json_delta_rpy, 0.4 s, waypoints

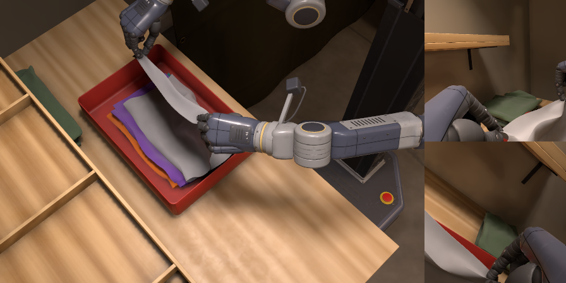R 435 -384 211, 21 -1 -98, 98 -7 21, 0, tips 15 38 123, 17 52 124, 6 45 63, -10 43 56, -22 42 51. L 454 -133 237, -2 -73 -68, -77 44 -45, 0, tips 13 -47 124, 16 -57 127, 6 -45 62, -10 -43 56, -22 -42 51. Base. Camera 759 272 1079, -29 -37 -88, -74 67 -4

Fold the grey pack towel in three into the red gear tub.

{"right": {"position": {"x": -19.0, "y": -1.0, "z": 23.3}, "rotation": {"roll": -0.3, "pitch": 0.3, "yaw": 0.5}, "thumb": {"thumb_x": 6.5, "thumb_y": 38.6, "thumb_z": -22.8}, "index": {"index_x": 9.1, "index_y": -37.1, "index_z": -25.1}, "middle": {"middle_x": 0.0, "middle_y": 0.0, "middle_z": -0.2}, "ring": {"ring_x": -0.3, "ring_y": 0.3, "ring_z": 0.5}, "little": {"little_x": 0.7, "little_y": -0.9, "little_z": 0.9}}, "left": {"position": {"x": -24.0, "y": -0.8, "z": 28.9}, "rotation": {"roll": -0.2, "pitch": 0.1, "yaw": 0.0}, "thumb": {"thumb_x": 9.4, "thumb_y": -41.8, "thumb_z": -26.8}, "index": {"index_x": 11.1, "index_y": 49.2, "index_z": -32.5}, "middle": {"middle_x": 0.0, "middle_y": 0.3, "middle_z": 0.5}, "ring": {"ring_x": -0.2, "ring_y": 0.3, "ring_z": -0.4}, "little": {"little_x": 0.6, "little_y": 0.9, "little_z": 0.6}}}
